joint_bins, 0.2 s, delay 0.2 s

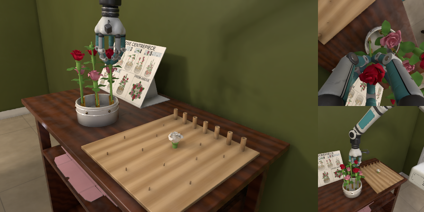R joints -28 47 88 3 46 -65, 582 290 246, -4 3 -100, -2 100 3, 11, tips 0 -13 146, 13 -4 146, 8 11 146, -8 11 146, -12 -4 145. Torso joints 839. Base. Camera 135 -471 418, 63 69 -37, 75 -66 3

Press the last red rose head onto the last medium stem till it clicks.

128 129 128 128 127 128 0 128 127 128 130 127 129 129 130 129 127 129 129 126 127 129 128 128 128 128
